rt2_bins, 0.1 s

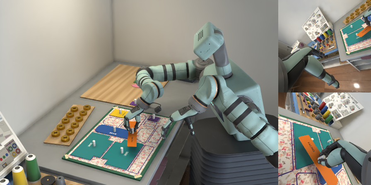R 537 52 79, -1 -1 -100, 99 12 -1, 5, tips 13 28 105, 20 47 106, 5 46 106. L 418 374 256, 0 0 -100, -100 0 0, 81, tips 13 10 103, 18 -89 104, 3 -90 105. Base. Camera 683 1300 885, -13 -89 -44, -99 14 0

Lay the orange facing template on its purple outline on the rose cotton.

0 125 149 126 128 128 113 254 128 128 128 128 128 128 128 128 128 128 128 128 128 128 128 0 128 128 128 128 128 128 128 128 128 128 128 128
